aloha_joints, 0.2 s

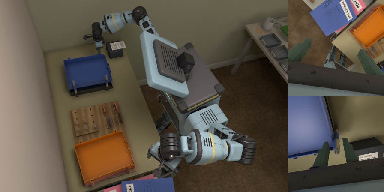R joints 54 100 -64 86 100 -67 -7, 288 -681 166, 1 1 -100, -13 -99 -1, 32. L joints 9 136 28 95 139 -100 50, 358 371 569, 1 -1 -100, 45 -89 1, 110. Torso joints 490. Base. Camera 649 627 1611, -29 -47 -83, -91 42 8
[0.163, 2.378, 0.481, 1.653, 2.422, -1.748, 0.876, 1.00, 0.948, 1.751, -1.112, 1.507, 1.754, -1.177, -0.118, 0.29, 0.490, 0.000, 0.000, 0.000]

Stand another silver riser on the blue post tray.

[0.162, 2.378, 0.481, 1.652, 2.422, -1.748, 0.876, 1.00, 0.969, 1.774, -1.056, 1.532, 1.760, -1.252, -0.112, 0.29, 0.490, 0.000, 0.000, 0.000]
